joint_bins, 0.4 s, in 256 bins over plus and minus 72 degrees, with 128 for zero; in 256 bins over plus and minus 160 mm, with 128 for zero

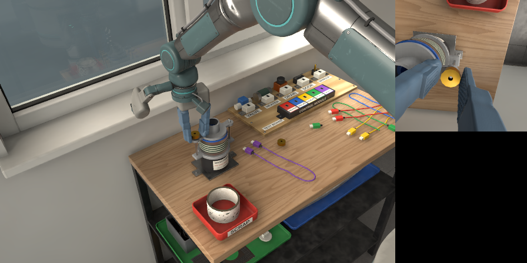R joints -4 59 70 0 51 17, 717 52 148, 0 0 -100, 22 98 0, 30. Torso joints 258. Camera 25 460 783, 67 -42 -61, -58 -81 -8

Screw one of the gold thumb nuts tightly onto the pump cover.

129 125 134 129 125 40 85 128
